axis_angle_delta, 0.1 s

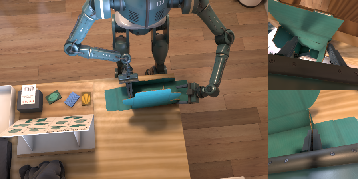R 417 -101 808, 88 5 -48, 6 -100 -1, 3. L 434 179 791, -17 -74 -65, 98 -10 -14, 81. Base. Camera 965 -155 2323, -36 5 -93, 8 100 2

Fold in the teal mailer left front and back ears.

right position: 0.0 0.0 0.0; rotation: 0.98 0.10 -0.17 0.2; gripper: 0.0
left position: -2.4 -0.2 1.0; rotation: -0.02 0.67 -0.74 9.3; gripper: 11.0
base: 0.0 0.0 0.0
